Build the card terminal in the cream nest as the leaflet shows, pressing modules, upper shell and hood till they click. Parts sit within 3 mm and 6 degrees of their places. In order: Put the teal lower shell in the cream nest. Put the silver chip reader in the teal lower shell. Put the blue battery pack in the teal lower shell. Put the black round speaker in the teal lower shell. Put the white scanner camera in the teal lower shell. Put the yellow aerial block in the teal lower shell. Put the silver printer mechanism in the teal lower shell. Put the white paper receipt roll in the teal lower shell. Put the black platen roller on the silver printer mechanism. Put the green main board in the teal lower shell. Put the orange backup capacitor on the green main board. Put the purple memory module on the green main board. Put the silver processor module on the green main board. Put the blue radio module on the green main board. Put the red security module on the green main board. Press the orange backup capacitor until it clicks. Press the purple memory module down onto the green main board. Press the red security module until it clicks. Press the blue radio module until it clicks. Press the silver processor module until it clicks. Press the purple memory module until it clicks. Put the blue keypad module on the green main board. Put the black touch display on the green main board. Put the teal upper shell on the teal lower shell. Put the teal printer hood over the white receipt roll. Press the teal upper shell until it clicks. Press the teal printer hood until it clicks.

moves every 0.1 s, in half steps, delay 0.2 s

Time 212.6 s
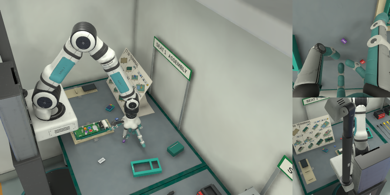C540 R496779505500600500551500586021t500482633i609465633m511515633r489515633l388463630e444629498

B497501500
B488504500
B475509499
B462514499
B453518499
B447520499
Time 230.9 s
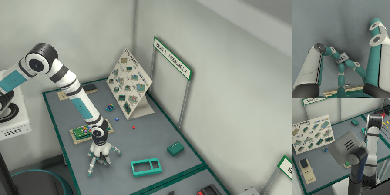C540 R461792468500600500428500569021t500481633i600468639m511515633r489515633l400467639e406644476

R490448527502526502500
R486452549504550503500
R480466564506564503500
R479480568506568503500
R479490568506570503500
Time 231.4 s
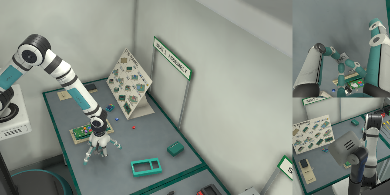C540 R458781476499600502450498587021t500481633i600468639m511515633r489515633l400467639e399637479

R479492568508570501500
R479494568508570501500
R477494568508570499500
R479494568506570499500r499497498l501500501
R477494566506570499500
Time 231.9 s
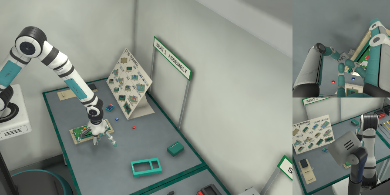C540 R453779496501600508515492599021t500481633i600468639m511515633r489515633l400467639e394633487

R479496566506570497500
R479496566507568495500
R480500562504562497500
R483504552504554497500
R487508537504540497500
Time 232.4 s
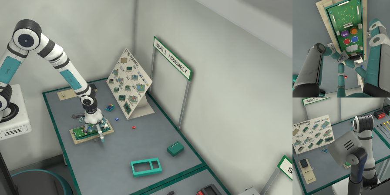C540 R447778514511599509571486569021t500481633i600468639m511515633r489515632l400467640e389629495

R491512521502526498500
R495510509502514500500
R497504504
hold
hold
